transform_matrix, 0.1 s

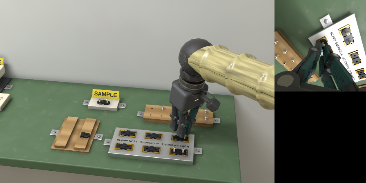R 864 -100 847, 8 15 -99, -87 50 0, 7. Camera -6 -358 1533, 77 34 -54, 41 -91 0
matrix: -0.495 -0.865 0.080 0.864 -0.853 0.501 0.148 -0.100 -0.168 0.005 -0.986 0.847; gripper: 0.007

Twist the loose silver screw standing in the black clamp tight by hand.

matrix: -0.740 -0.662 0.123 0.868 -0.652 0.750 0.115 -0.104 -0.168 0.005 -0.986 0.847
